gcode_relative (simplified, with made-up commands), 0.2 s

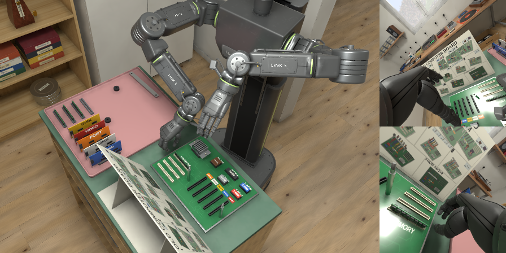R 514 -38 71, -1 -1 -100, 93 -38 -1, 18, tips 12 24 104, 20 55 105, 5 54 105, -8 34 55, -18 33 50. L 515 114 330, 0 0 -100, -100 0 0, 81, tips 13 10 103, 18 -89 104, 3 -90 105, -11 -90 102, -24 -88 86. Base. Camera 1150 473 1202, -52 -35 -78, -61 79 4

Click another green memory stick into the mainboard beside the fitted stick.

T1 G91 G1 X-5.2 Y-54.9 Z-0.9 A0.1 B-0.2 C0.6 S18.0
T2 G91 G1 X0.0 Y-0.9 Z0.1
